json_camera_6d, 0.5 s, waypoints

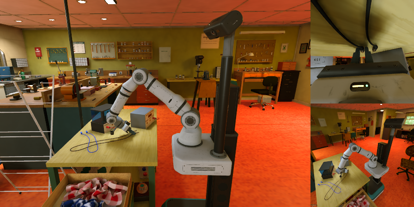R -169 227 1301, 62 56 55, -53 -22 82, 15. Base. Camera 569, -1 -97 -26
{"arm": {"position": [-0.169, 0.227, 1.301], "rotation": [-0.581, 0.797, -0.163, -0.529, -0.218, 0.821], "gripper": 0.015}, "base": [0.000, 0.000, 0.000]}

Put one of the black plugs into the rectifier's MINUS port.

{"arm": {"position": [-0.169, 0.218, 1.299], "rotation": [-0.584, 0.795, -0.164, -0.528, -0.218, 0.821], "gripper": 0.000}, "base": [0.000, 0.000, 0.000]}
